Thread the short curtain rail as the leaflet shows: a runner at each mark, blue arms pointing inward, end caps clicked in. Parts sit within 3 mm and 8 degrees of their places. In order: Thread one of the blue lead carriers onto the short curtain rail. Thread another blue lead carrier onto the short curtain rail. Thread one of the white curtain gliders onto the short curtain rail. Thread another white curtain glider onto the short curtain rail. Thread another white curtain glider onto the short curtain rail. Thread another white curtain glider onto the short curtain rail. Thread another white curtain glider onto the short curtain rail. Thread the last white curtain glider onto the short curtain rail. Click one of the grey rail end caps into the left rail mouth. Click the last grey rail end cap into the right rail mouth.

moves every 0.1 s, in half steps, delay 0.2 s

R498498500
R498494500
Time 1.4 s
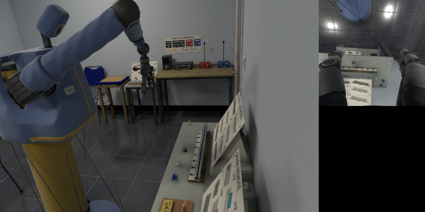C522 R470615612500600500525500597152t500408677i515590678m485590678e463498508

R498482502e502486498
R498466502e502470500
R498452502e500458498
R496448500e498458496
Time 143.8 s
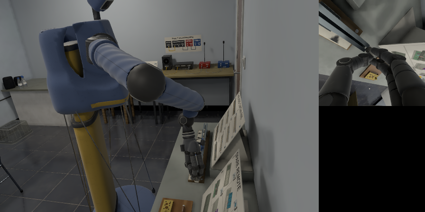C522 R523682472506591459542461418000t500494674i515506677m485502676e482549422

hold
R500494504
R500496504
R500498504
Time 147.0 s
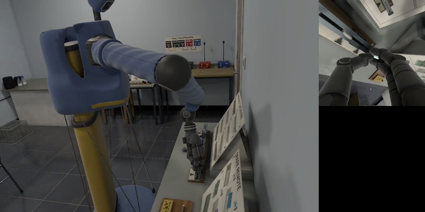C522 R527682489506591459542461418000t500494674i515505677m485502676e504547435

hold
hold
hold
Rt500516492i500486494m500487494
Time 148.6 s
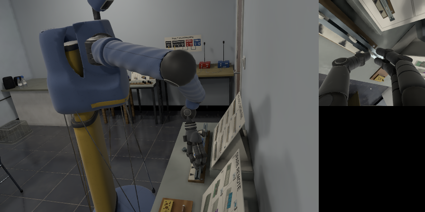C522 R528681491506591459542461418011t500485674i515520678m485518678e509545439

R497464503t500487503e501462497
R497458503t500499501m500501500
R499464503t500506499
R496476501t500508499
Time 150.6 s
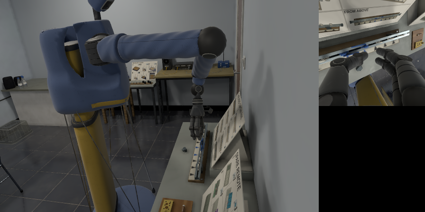C522 R539667542491592461445463425020t500478677i515521678m485521678e544533482

R528480622485562473500e545472648
R531480623483562472500e536474649
R540476624484564470500e525474653
R547476621483568466500e516472652
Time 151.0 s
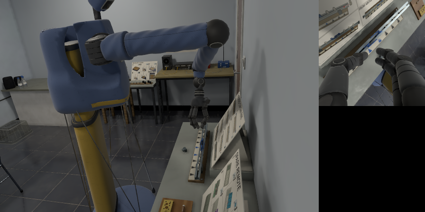C522 R545664568489589456412471463020t500478677i515521678m485521678e556528514

R556478611482568464500e506456652
R564478598484566465500e493442653
R578478584486566465500e484436635
R593476567487568462500e477442623
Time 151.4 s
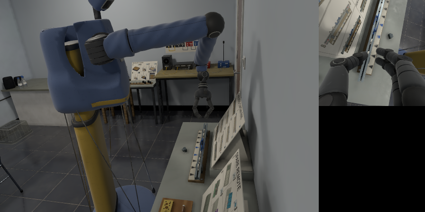C522 R556660592487586450401492512020t500478677i515521678m485521678e560521547

R603494554490568463500e484486596
R605522545493564464500e497542563
R590562532492554469500e505588545
R564596520493538477500e504608543
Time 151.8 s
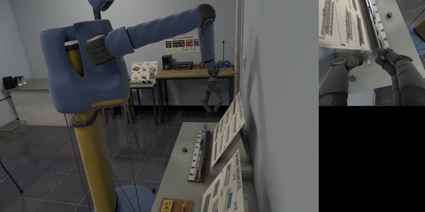C522 R575658606484585450420519558020t500478677i515521678m485521678e556510573

R535608512497522486500e502608538
R513596506499510492500
R501572502
R496550500
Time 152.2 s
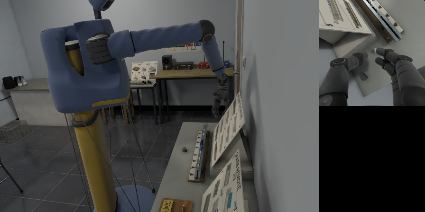C522 R588677610482585451441531575020t500478677i515521678m485521678e556530583

R497526499501498497500
hold
hold
R496498501
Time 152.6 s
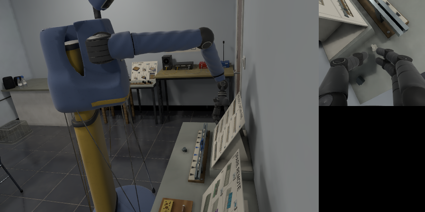C522 R588686610483585451442531575020t500478677i515521678m485521678e556540585

hold
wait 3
R496498500
hold
hold
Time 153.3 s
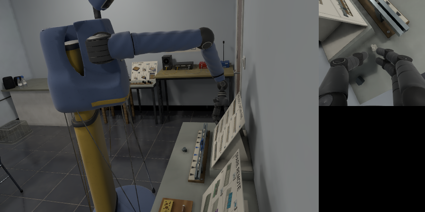C522 R588686610483586451442531575020t500478677i515521678m485521678e556540584

hold
R497502497500504500500
R495508493500508500500
R492516486500508500500
R490520485500506500500
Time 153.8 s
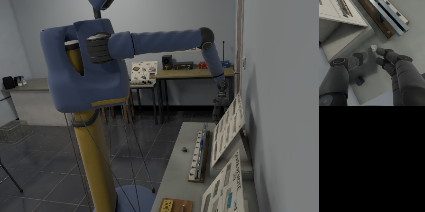C522 R588687609483586451443531576020t500478677i515521678m485521678e556540584

R488520485500504500500
R489518487
R492512490
R494506496
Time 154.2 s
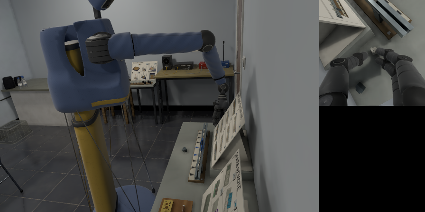C522 R586691606480586452446531578020t500478677i515521678m485521678e557543581

hold
R498498501
R498498501t500504500i500495500m500495500
Rt500505500i500494500
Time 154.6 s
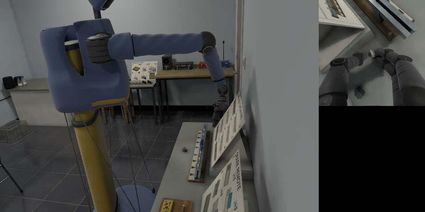C522 R586693605480586452446531578020t500478677i515521678m485521678e557545579

Rt500505500i500494500m500495500
Rt500505500i500494500m500494500
Rt500505500i500494500m500495500
Rt500505500i500494500m500494500
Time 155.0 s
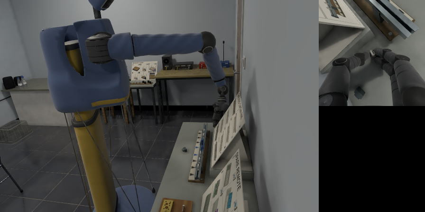C522 R586693605480586452446531578010t500483677i515515679m485516678e557545579

Rt500505500i500494500m500494500
Rt500505500
Rt500504498i500496498m500497498
Rt500512494i500489494m500491495
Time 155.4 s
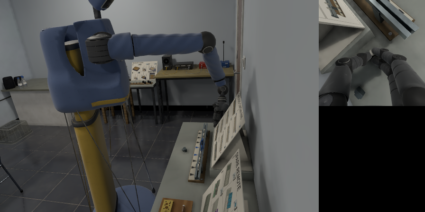C522 R586693605480586452446531578000t500489677i515508679m485509679e557545579

Rt500521488i500482490m500484491
Rt500523487i500479489m500482491
Ri500480490m500484492
R498494501
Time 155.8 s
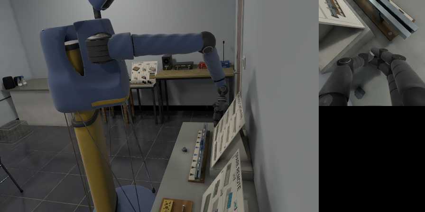C522 R586693605480586452446531578000t500494674i515506677m485503675e557545579

R496478501
R491458504499502498500t500521488
R469432514497508497500
R444416528497514497500e503442492
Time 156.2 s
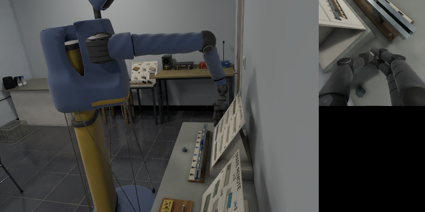C522 R585691605480586452447531579000t500494674i515506677m485503675e557544579

R415424541496520495500e496436512
R394452552496524495500e495454519
R384488560503514501500e498488507
R385518562511502506500e502520495
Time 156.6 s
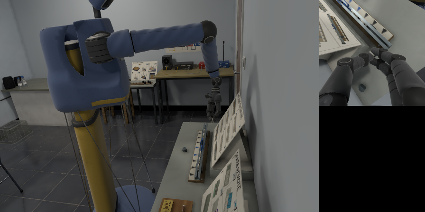C522 R572676611479586453457535583000t500494674i515506677m485503675e558531577

R394528565e498536516
R402538568500502506500e492554550
R423554556496504506500e486566559
R452556538497504503500
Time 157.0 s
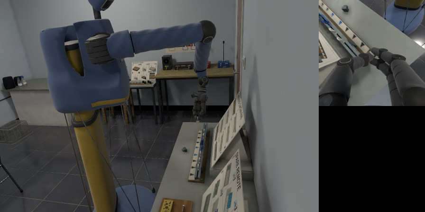C522 R550680624476587457458531586000t500494674i515506677m485503675e557531579

R474552516
R490534506
R498518501
R498512501500500500500
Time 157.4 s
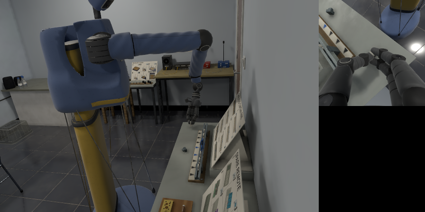C522 R541690630473586456460532586000t500494674i515506677m485503675e555543588

R499506503
R498504501
R498502501
hold
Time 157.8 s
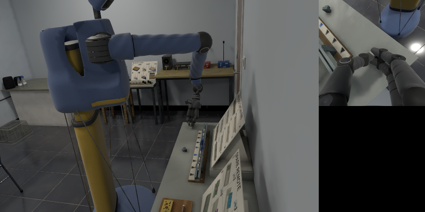C522 R541693631473585456459531586000t500494674i515506677m485503675e554546589

R498500501
hold
hold
hold
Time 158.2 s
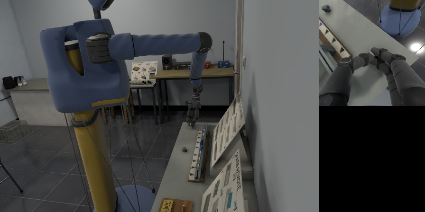C522 R541694630473586456459531586000t500494674i515506677m485503675e554546589

Rt500511495i500490496m500492497
Rt500499500i500499500m500499500
Rt500499500i500501500m500501500
Rt500498499i500502499m500503499
Rt500498499i500504499m500504499
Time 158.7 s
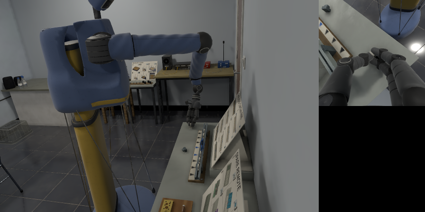C522 R541694630473586456459531586000t500493675i515506678m485504676e554546589

Rt500492500i500510500m500510501
Rt500489501i500514500m500513502
Rt500490502i500511501m500515503
Ri500505501
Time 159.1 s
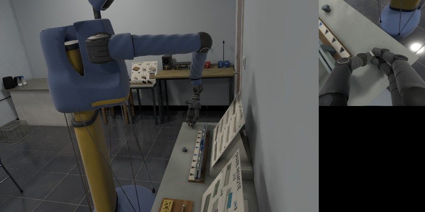C522 R541694630473586456459531586000t500489674i515511677m485507675e554546589

Rt500497501m500504501
R498492501m500502501
R498480501m500502502
R498466501m500501501
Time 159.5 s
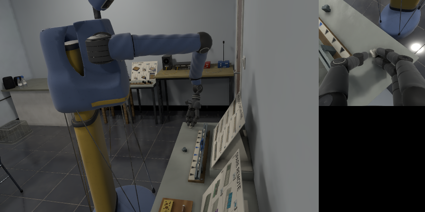C522 R541694630473586456459531586018t500479676i515521678m485519677e554546589

R499458503
R499460503
R498472501
R497484499
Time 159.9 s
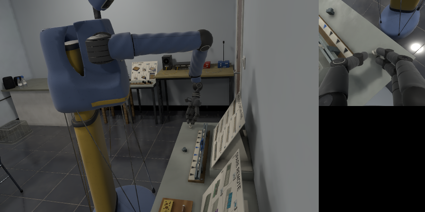C522 R541688630473586456459531586020t500479676i515521678m485521679e555542587

hold
R498496501
hold
hold
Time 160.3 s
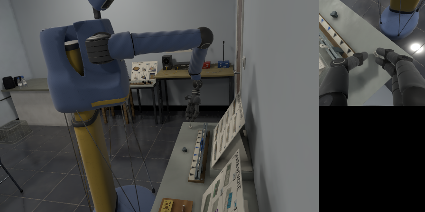C522 R541684630473586456459531586020t500479676i515521678m485521678e555539586

R498496501509500496500e508490476
R497494499521500494500e517476438
R498492494533500491500e522464401
R497494493543500490500e524470364
R499490492551502487500e518482336
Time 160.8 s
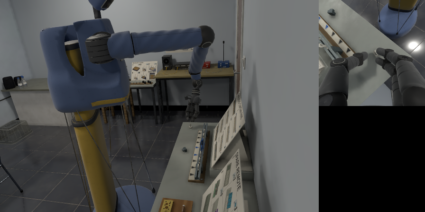C522 R541684630475589462460527588020t500479676i515521678m485521678e557536581

R495494493553502488500e512498321
R496492495555500487500
R496494495553500486500
R496496495549502487500
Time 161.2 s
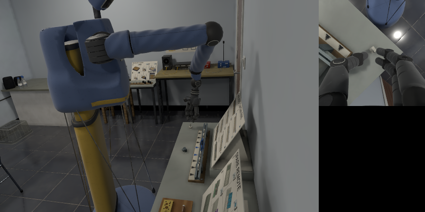C522 R541683630483598493461500592020t500479676i515521678m485521678e561532551

R497498497539502489500
R499498498527500492500
R498498501518500495500
hold
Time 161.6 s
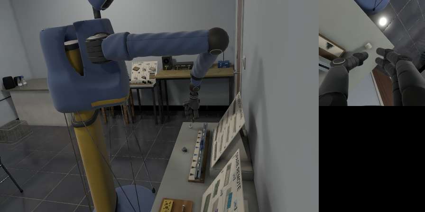C522 R541683629491597524460474588020t500479676i515521678m485521678e558538520

hold
hold
R496500501500502500500
R496504500500508500500
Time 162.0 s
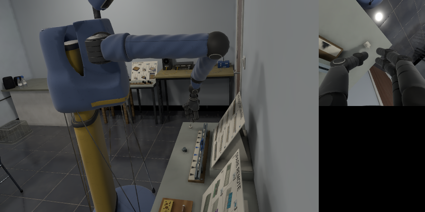C522 R541683629493595532459468586020t500479676i515521678m485521678e556540513

R495510498500514500500e498512494
R494520496500522500500
R494526496499526498500
R495530498499520498500
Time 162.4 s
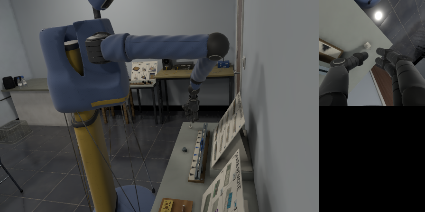C522 R540684629495595532464468588020t500479676i515521678m485521678e556542512

R498530501
R499524503
R499514503
hold
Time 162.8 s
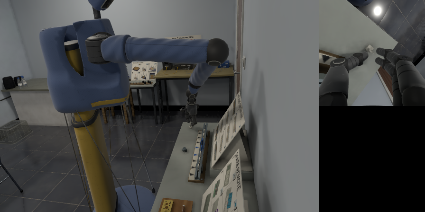C522 R540690628499595532476469592020t500479676i515521678m485521678e555548512

hold
hold
Rt500504501i500495500m500494500
hold
